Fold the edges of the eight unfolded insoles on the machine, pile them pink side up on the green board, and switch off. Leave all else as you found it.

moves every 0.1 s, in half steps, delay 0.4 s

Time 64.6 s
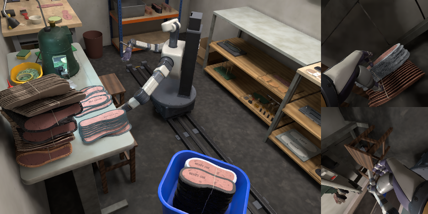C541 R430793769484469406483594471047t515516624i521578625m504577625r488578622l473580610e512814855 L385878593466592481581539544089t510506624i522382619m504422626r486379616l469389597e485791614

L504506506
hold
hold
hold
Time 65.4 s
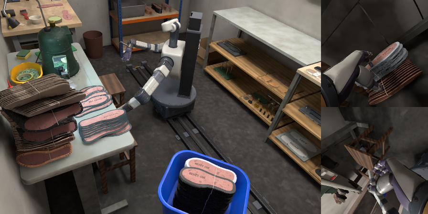C541 R430793769484469406483594471047t515516624i521578625m504577625r488578622l473580610e512814855 L387878594466592481581539544089t510506624i522382619m504423625r486379616l469389597e486790614

hold
hold
hold
hold
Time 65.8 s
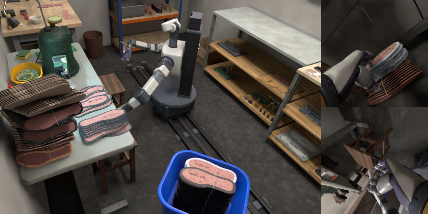C541 R430793769484469406483594471047t515516624i521578625m504577625r488578622l473580610e512814855 L387878594466592481581539544089t510506624i522382619m504423625r486379616l469389597e486790614

hold
hold
hold
hold
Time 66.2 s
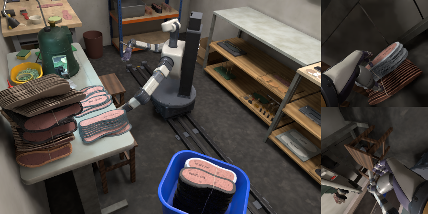C541 R430793769484469406483594471047t515516624i521578625m504577625r488578622l473580610e512814855 L387878594466592481581539544089t510506624i522382619m504423625r486379616l469389597e486790614

hold
hold
hold
hold
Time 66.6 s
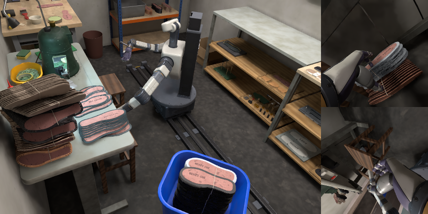C541 R430793769484469406483594471047t515516624i521578625m504577625r488578622l473580610e512814855 L387878594466592481581539544089t510506624i522382619m504423625r486379616l469389597e486790614

hold
hold
hold
hold
